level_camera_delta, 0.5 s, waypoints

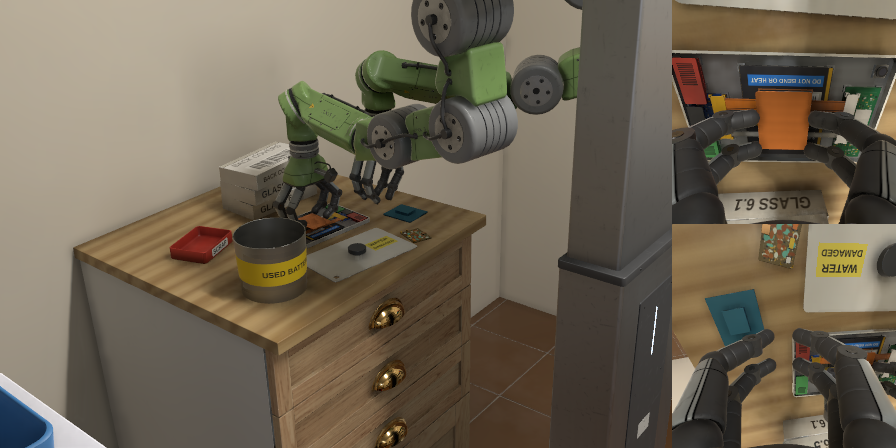R 47 673 1620, -6 100 -5, -76 -8 -64, 18, tips 18 -17 146, 18 17 146, -18 17 147, -18 -17 146. L -97 718 1599, 0 100 0, -76 0 -65, 45, tips 18 30 131, 18 -31 131, -18 -31 131, -18 29 131. Base. Camera 1628, -2 41 91, 100 6 0

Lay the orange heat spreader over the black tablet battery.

R500500500500500500501t500500500i500501500m500500500r500500500 L497502499500500500485t500494498i500507498m500507498r500494498 B500500500
